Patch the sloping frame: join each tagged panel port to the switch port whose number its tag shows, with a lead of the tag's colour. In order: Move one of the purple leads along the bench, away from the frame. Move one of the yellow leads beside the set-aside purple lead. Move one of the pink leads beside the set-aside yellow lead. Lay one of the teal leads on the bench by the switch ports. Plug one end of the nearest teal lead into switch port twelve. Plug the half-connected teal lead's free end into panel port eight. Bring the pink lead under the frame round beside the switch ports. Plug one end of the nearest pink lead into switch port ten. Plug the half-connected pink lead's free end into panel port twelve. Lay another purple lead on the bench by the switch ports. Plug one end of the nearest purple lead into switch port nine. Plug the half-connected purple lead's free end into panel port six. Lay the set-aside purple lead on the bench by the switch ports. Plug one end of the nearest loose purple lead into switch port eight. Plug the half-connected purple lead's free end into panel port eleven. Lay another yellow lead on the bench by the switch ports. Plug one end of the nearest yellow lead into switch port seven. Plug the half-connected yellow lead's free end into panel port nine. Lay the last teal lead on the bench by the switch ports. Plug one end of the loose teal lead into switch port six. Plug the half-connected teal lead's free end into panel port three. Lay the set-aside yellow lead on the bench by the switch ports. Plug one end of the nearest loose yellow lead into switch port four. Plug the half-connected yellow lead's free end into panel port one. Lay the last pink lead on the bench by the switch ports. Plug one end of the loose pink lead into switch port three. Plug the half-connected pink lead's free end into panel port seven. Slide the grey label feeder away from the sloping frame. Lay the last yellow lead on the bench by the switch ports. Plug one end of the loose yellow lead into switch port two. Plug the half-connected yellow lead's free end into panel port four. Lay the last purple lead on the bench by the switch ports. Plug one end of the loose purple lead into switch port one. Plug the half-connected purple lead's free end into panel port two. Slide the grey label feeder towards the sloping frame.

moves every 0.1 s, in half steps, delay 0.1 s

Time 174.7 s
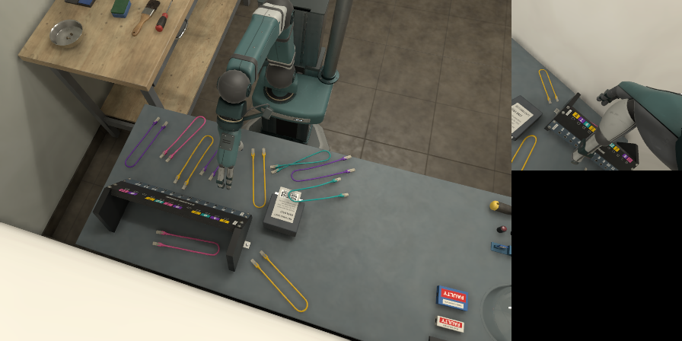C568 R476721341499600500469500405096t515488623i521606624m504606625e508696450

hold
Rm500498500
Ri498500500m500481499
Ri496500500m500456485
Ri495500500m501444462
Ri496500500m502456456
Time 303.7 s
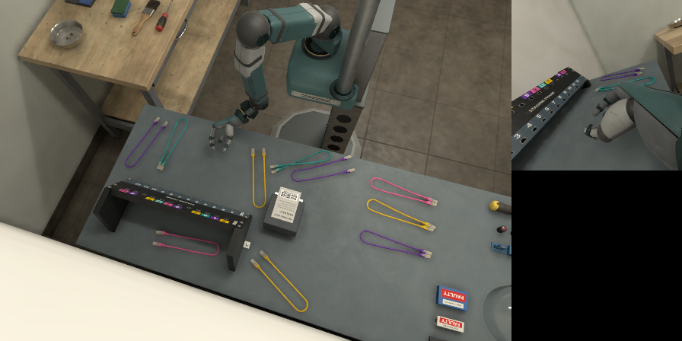C568 R448798393478536409403501524012t515527624i515566625m506543575e487693434

B571500500
B569500501
B565500500
B561500500
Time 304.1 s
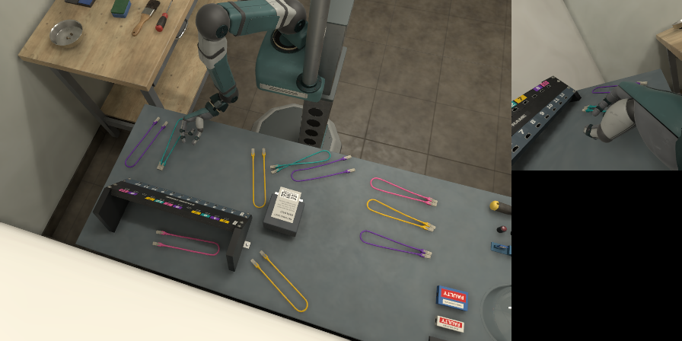C568 R420798402479536409403501523012t515527624i515566625m506543575e459693443

B554500500
B546500500
B538500500
B528500500
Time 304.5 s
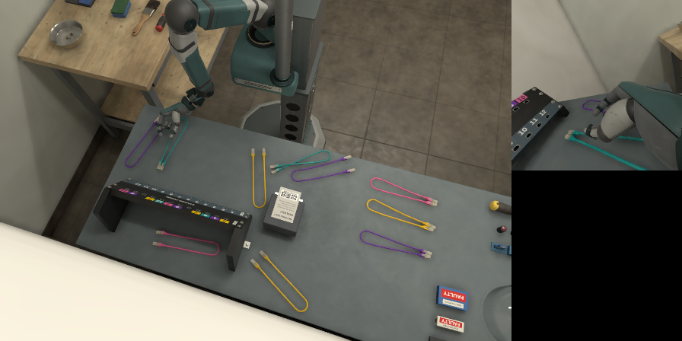C568 R400798408479536409403501523012t515527624i515566625m506543575e437693450

B519500500
B509500500
hold
hold
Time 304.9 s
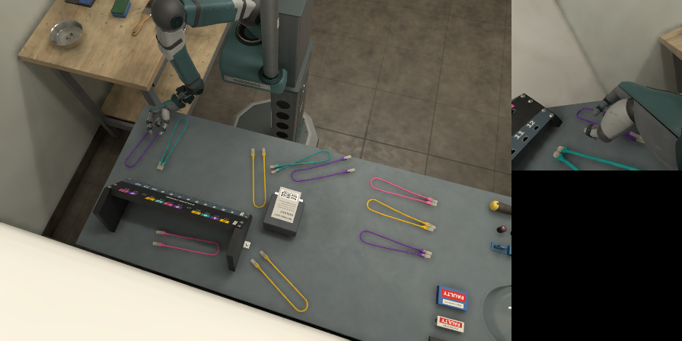C568 R389798411479536409403501523012t515527624i515566625m506543575e428693453

hold
hold
hold
hold
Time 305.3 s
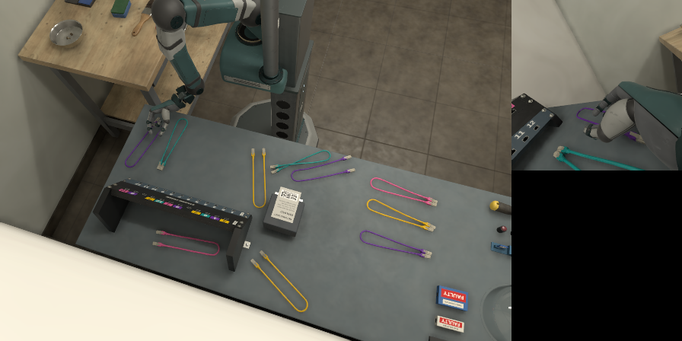C568 R390797411479536409403501523012t515527624i515566625m506543575e428693452

R505504487500498500500
R509512472500494500500
R513518456500490500500
R516520448500490500500
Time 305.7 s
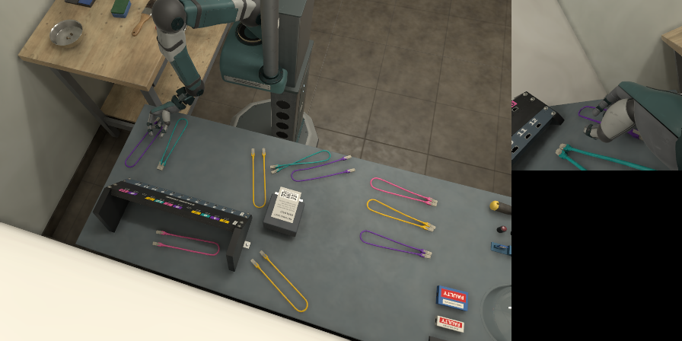C568 R390799408480535409402501521012t515527624i515566625m506543575e429694451

R514518454500490500500
R512514464500492500500
R509508481
hold
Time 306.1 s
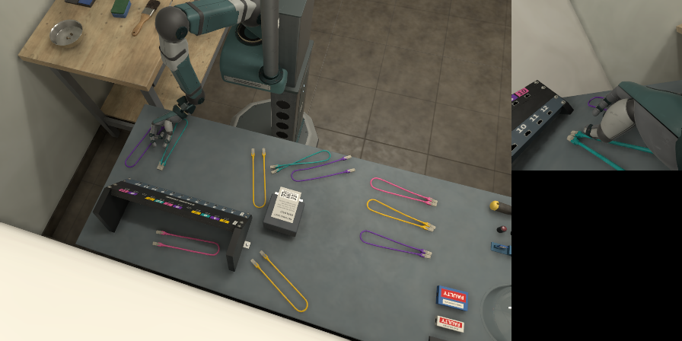C568 R393802399487536408401501515012t515527624i515566625m506543575e430698446

hold
hold
hold
R503510501
R505520502
